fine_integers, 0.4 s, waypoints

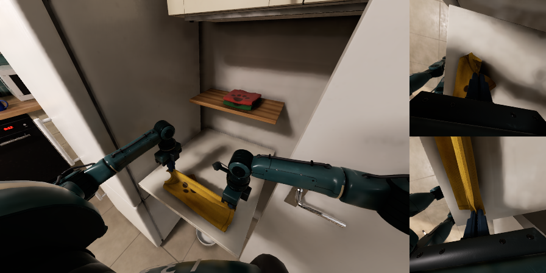R 392 40 952, -1 1 -100, 98 -18 -1, 3. L 452 335 951, -2 0 -100, 98 -18 -2, 3. Base. Head 22 36. Camera 111 33 1444, 75 30 -59, 38 -93 0
39221,3972,95159,-24074,-20025,41,320,45154,33469,95118,-24013,-20093,201,318,0,0,0,3851,6282

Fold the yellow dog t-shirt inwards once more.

36287,4498,97767,-24210,-20139,-218,113,42224,33947,97748,-24173,-20231,-43,12,-18,6,3,3853,6283
